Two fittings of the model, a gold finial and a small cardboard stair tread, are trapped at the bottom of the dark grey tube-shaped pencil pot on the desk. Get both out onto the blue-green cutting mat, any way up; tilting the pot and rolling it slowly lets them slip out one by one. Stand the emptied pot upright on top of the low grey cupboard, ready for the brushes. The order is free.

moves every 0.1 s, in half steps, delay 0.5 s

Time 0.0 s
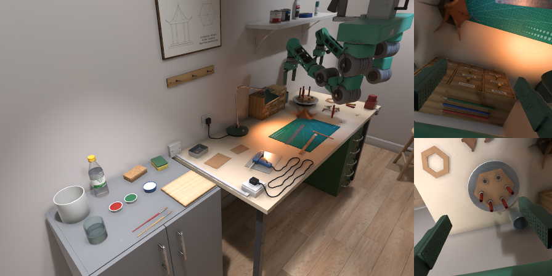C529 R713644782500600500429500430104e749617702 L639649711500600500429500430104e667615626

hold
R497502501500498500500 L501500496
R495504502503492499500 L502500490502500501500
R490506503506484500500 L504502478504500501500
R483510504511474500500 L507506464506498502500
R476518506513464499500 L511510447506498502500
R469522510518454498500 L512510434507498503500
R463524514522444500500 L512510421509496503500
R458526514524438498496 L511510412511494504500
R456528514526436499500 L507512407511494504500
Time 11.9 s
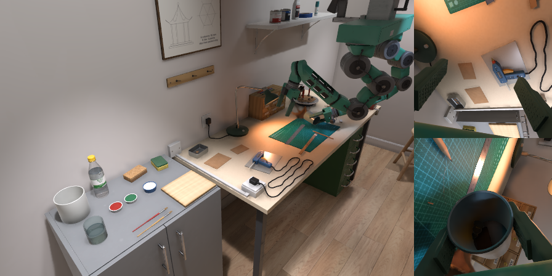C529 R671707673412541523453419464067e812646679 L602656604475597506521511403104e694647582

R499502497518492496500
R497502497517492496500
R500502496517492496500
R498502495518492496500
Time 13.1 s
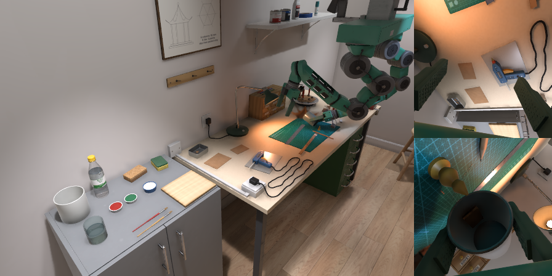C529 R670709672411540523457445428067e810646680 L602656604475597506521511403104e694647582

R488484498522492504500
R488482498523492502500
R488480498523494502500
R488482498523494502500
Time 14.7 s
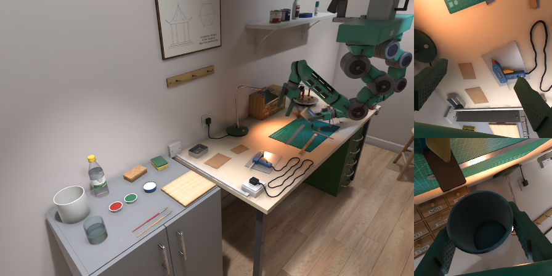C529 R663699670406525524472483406067e806648681 L602656604475597506521511403104e694647582

R500476500483506500500e506498502
R502470501474508501500
R498462499464512504500
R499458502456516505500
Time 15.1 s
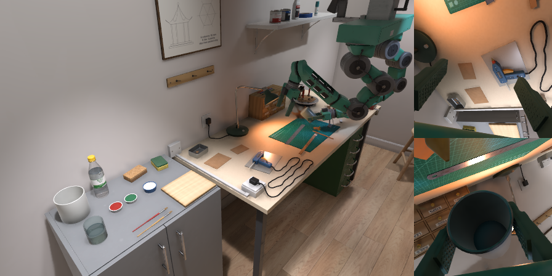C529 R663699670406525524471483406067e806648681 L602656604475597506521511403104e694647582

R496460505448522508500
R495462507442526512500
R493472506440530518500
R493478508439532520500
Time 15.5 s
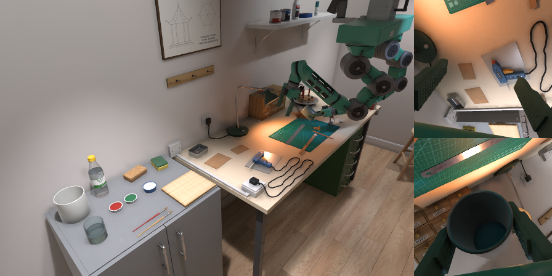C529 R663694670407528524467469411067e807647682 L602656604475597506521511403104e694647582

R495484509441534521500
R495486509440534523500
R495488509438534522500
R492488510438534522500
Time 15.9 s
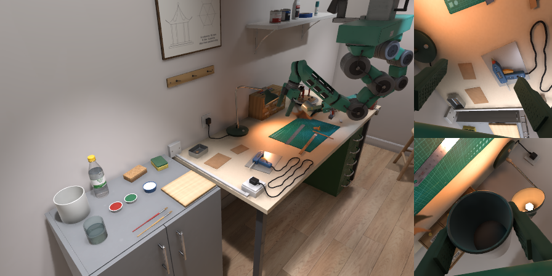C529 R663687671409532528458437435067e808646682 L602656604475597506521511403104e694647582

R494488511438534522500
R495490509438534522500
R495488509438534522500
R493488508438536522500
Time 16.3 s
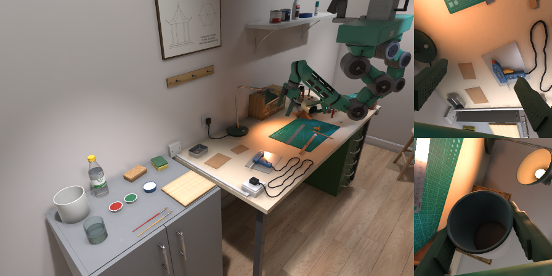C529 R661684672412532535459411479067e805649683 L602656604475597506521511403104e694647582

R493488508439536520500
R493490506438534522500
R493490506438534522500
R495490507438534522500
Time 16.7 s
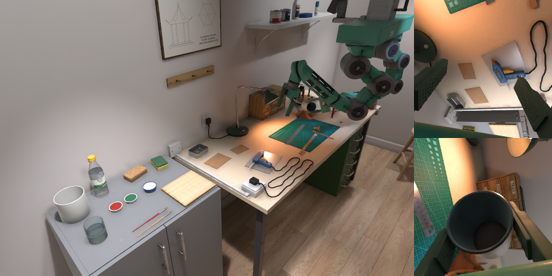C529 R660682674416537541474408528067e802651682 L602656604475597506521511403104e694647582

R494490504438534522500
R494492504439534520500
R494490504444532520500
R494490504449530517500
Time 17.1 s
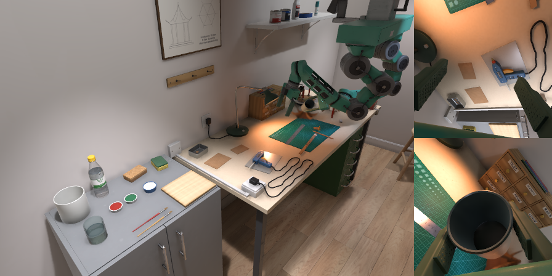C529 R659679676421543543498427569067e798654680 L602656604475597506521511403104e694647582

R497492503456526516500
R495492502465520513500
R497496501478512509500
R499498502485508505500
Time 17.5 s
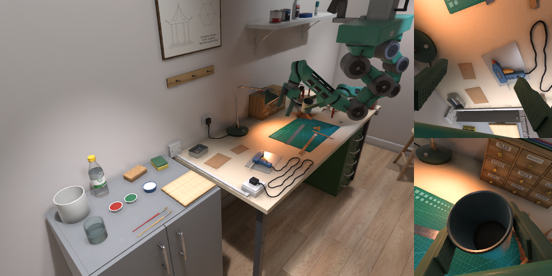C529 R658678677424550542526465590067e796656677 L602656604475597506521511403104e694647582

Re493526497
hold
R498498499
hold
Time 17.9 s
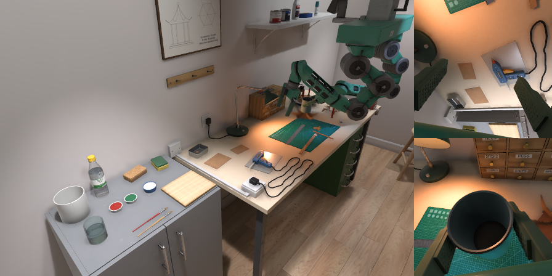C529 R657676677426554539544495590067e794657675 L602656604475597506521511403104e694647582

R500498500500500500500
B500501500
B500503500
B500507500
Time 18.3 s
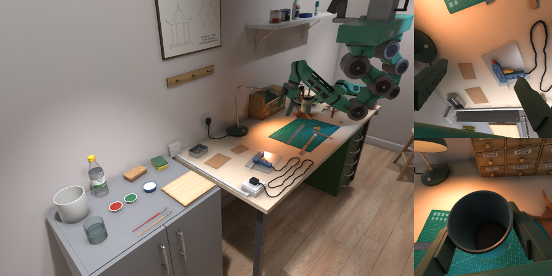C529 R657676677426555538546500589067e794658675 L602656604475597506521511403104e694647582

B500512500
B500517500
B500521500
B500524500
B499528500
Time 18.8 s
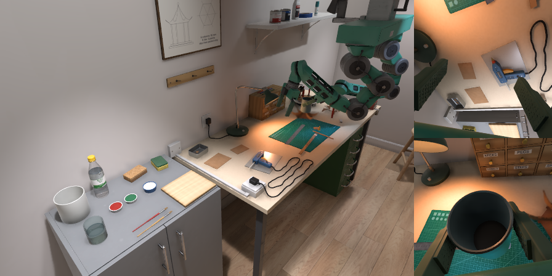C529 R656676677426555538546500589067e794658675 L601656603475597506521511403104e693647582

B499532500
B500536500
B500539500
B500543499
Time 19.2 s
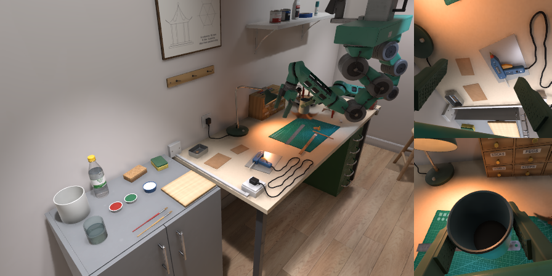C529 R651676672426555538546500589067e789658670 L596656598475597506521511403104e689647577

B499546499
B499550500
B500553500
R498500499 B500556500
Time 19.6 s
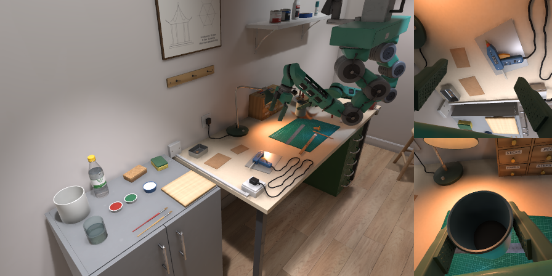C529 R642676662426555538546500589067e780658661 L587656589475597506521511403104e680647568

B500560500
B499562500
B499564499
B499566499
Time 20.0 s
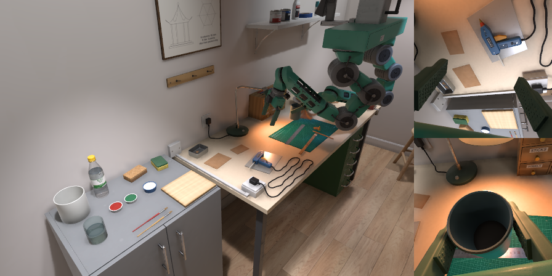C529 R628676648426555538546500589067e767658648 L573656575475597506521511403104e667647555

B500568500
B500571500
B499573500
B499575500
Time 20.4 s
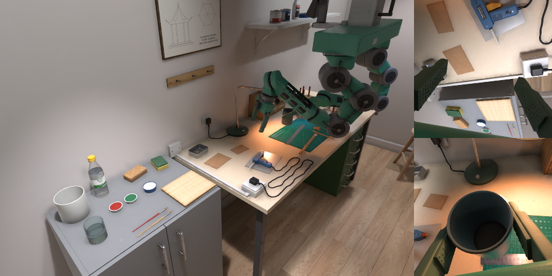C529 R610676631426555538546500589067e750658631 L555656557475597506521511403104e650647538

B499577500
B499577499
B499578499
B500578500
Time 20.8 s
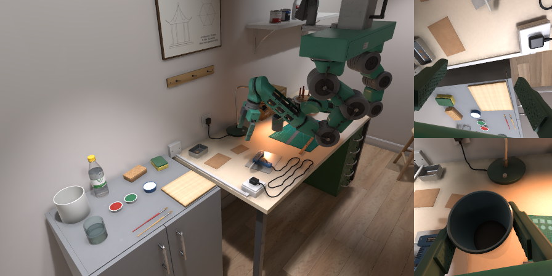C529 R590676611426555538546500589067e730658611 L535656538475597506521511403104e630647518

B500579500
B499580500
B499580499
B499580500
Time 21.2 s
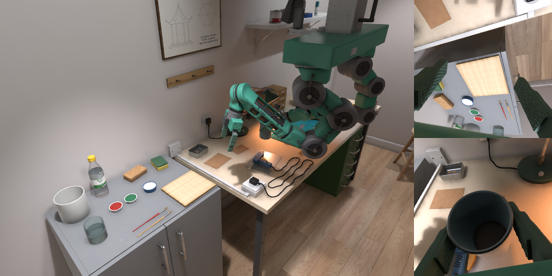C529 R568676588426555538546500589067e708658588 L513656515475597506520511403104e607647496

B499580500
B499580500
B500579499
B500578499
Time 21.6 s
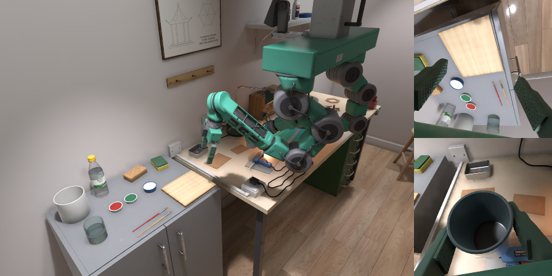C529 R544676565426555538546500589067e685658565 L489656492475597506520511403104e584647473

B499577500
B499576500
B499575500
B500572499
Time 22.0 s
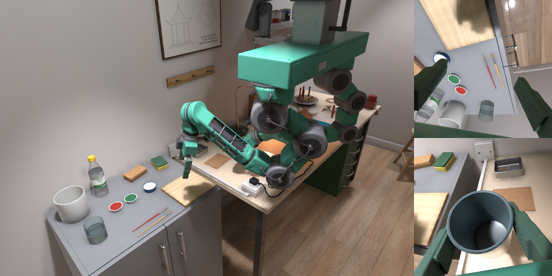C529 R521676542426555539546500589067e662658542 L466656469475597506520511403104e561647449

B499571499
B499569500
B499566500
B500564500
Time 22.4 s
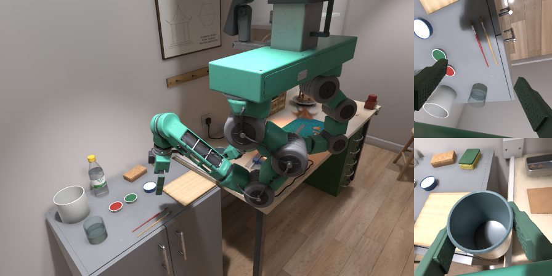C529 R499676520426555539546500589067e639658519 L444656446475597506520511403104e538647427

B500562500
B500559500
B499555500
B499552499
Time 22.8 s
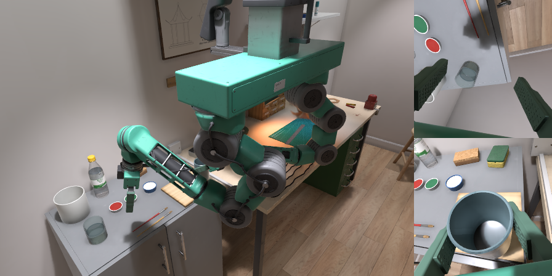C529 R478676499426555539546500589067e618658498 L423656426475597506520511403104e517647406

B499549499
B500546500
B500542500
B500539500
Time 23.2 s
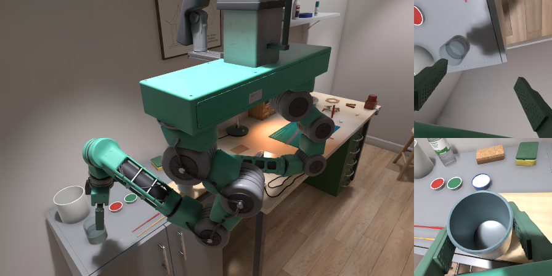C529 R460676482426555539546500589067e600658480 L405656409475597506520511403104e499647388

B500535500
B500531500
B499527500
B499523500
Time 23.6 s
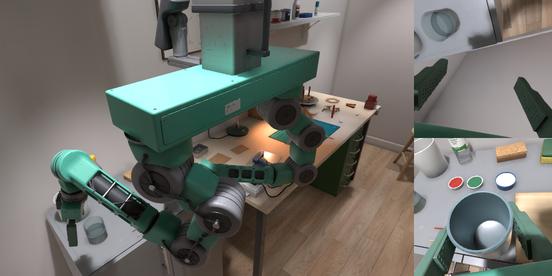C529 R446676468426555539546500589067e585658466 L391656395475597506520511403104e484647374

B500519500
B500515500
B500511500
B500507500
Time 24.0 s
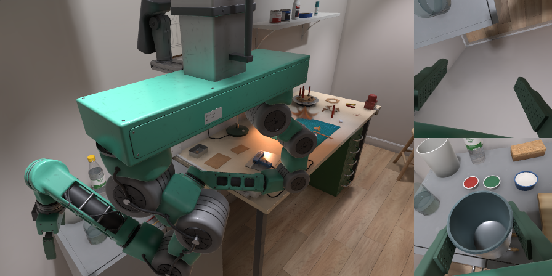C529 R436676458426555539547500588067e575658455 L381656385475597506520511403104e474647363

hold
hold
hold
hold
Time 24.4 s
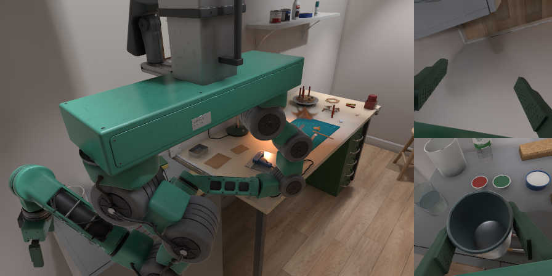C529 R431676453426555539547500589067e569658450 L375656380475597506520511403104e468647357

hold
R496502505
R491504512
R483510523
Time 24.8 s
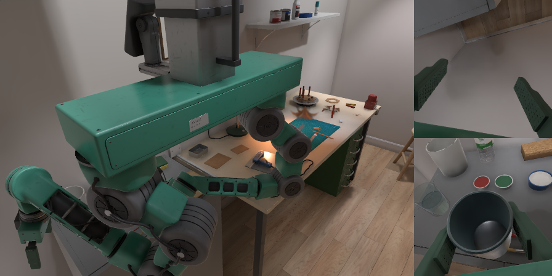C529 R430676452426555539547500589067e568658448 L375656379475597506520511403104e467647356

R473514533
R465520542
R462526550
R461532552
R464536546500498500500
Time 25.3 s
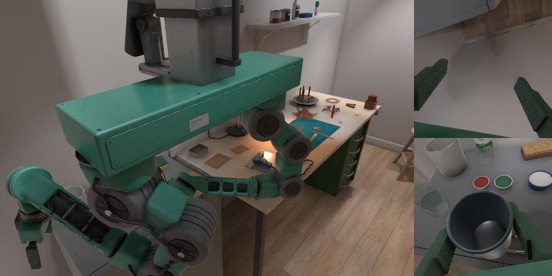C529 R429677453426555539547500589067e567658448 L375656379475597506520511403104e467647356

R469538537
R478538530
R487536519
R492528510
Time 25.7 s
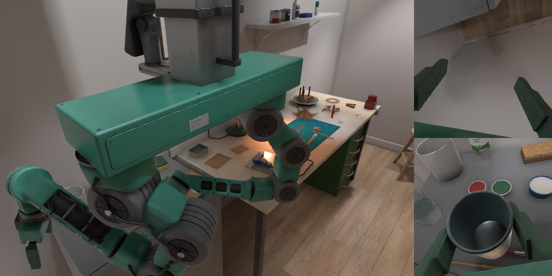C529 R423681461426555539547500589067e563660443 L375656379475597506520511403104e467647356

R497520503
R499512502
hold
hold
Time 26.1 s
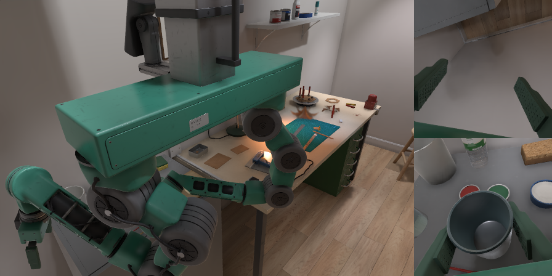C529 R416689469426555538546500589067e557662441 L375656379475597506520511403104e467647356

hold
R500502500
R500506500
R500508500
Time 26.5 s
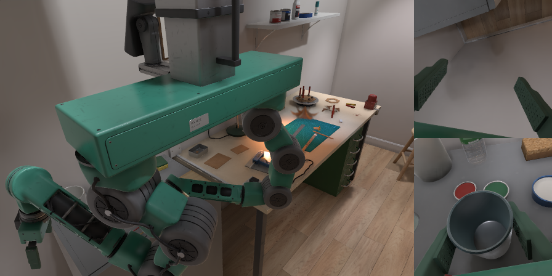C529 R415693471426555538546500589067e557663440 L375656379475597506520511403104e467647356

R500506500
R500506500
R500506500
R500508500
R500500500
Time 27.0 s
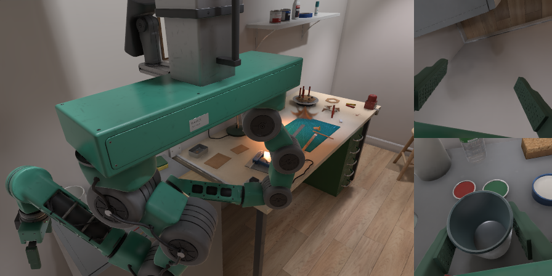C529 R415694471426555538546500589067e557663440 L375656379475597506520511403104e467647356

hold
hold
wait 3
R500500500500500500521
hold
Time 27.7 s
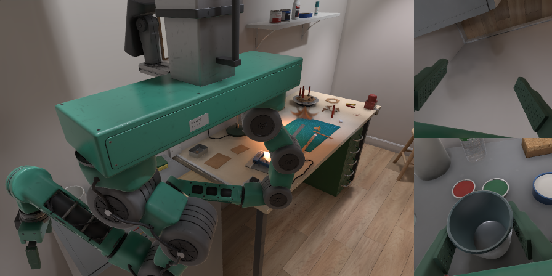C529 R415695471426555538546500589067e557663440 L375656379475597506520511403104e467647356

hold
hold
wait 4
R502496501
R508486496
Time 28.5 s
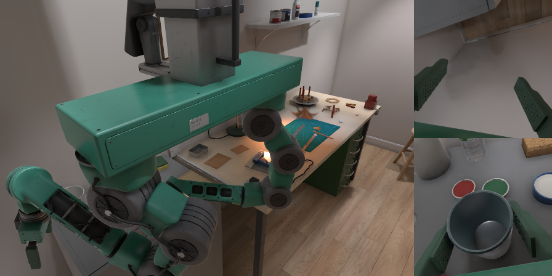C529 R415695471426555538546500589078e557663440 L375656379475597506520511403104e467647356

R515470493
R525454486
R534438483
R543422477
R545418476
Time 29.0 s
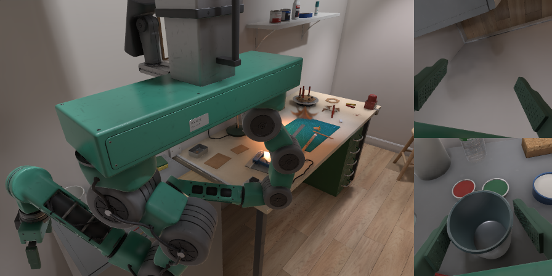C529 R415695471426555538546500589088e557663440 L375656379475597506520511403104e467647356

R543422477
R534436483
R524456488
R514476492
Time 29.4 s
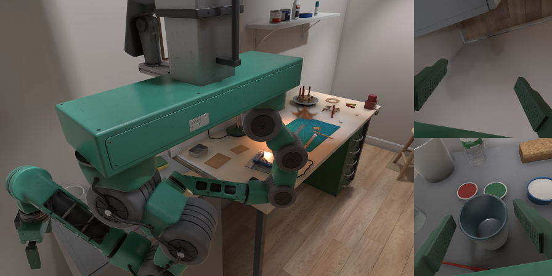C529 R420686468426555538546500589088e561661441 L375656379475597506520511403104e467647356

R505488498
hold
hold
hold
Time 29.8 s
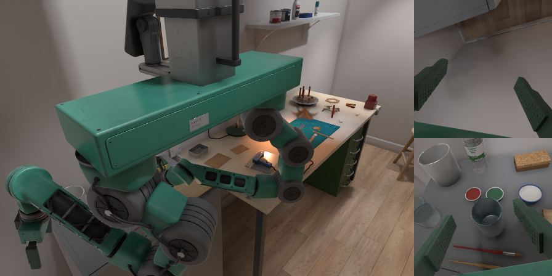C529 R429671464426555538546500589088e568658442 L375656379475597506520511403104e467647356

hold
hold
hold
hold
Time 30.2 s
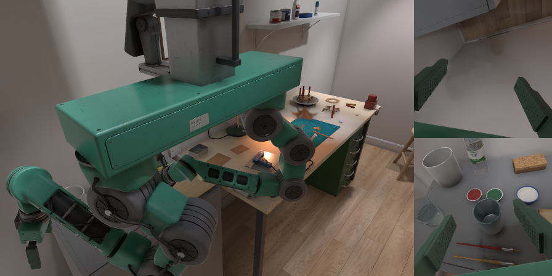C529 R431667463426555538546500589088e569657443 L375656379475597506520511403104e467647356

hold
hold
hold
hold
